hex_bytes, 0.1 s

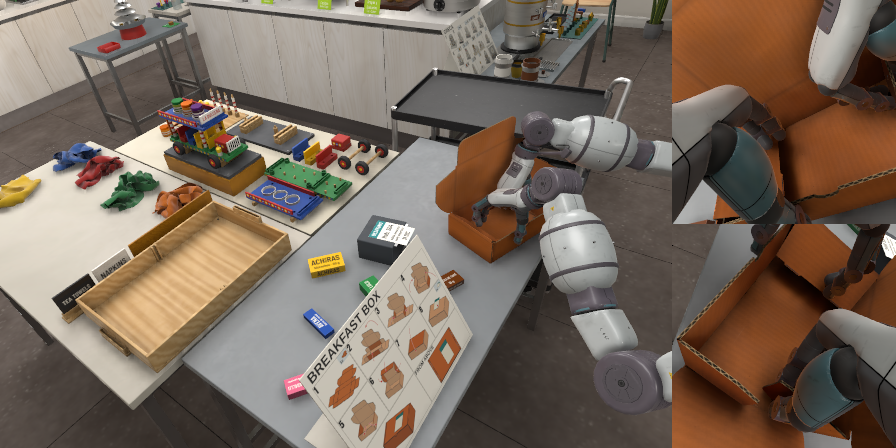R 454 936 1136, 19 96 19, -81 27 -52, 0, tips 22 41 154, 29 61 154, 6 60 152. L 367 895 994, -7 100 2, 68 6 -73, 94, tips 21 -1 154, 30 -117 155, 6 -114 155. Base. Camera 959, -7 64 77, 99 11 0

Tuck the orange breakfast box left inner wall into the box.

800800800800800800FF28008008008008008008008008007D08148187AC7D086C2E780080F7FF8008008008027F17FF800800800
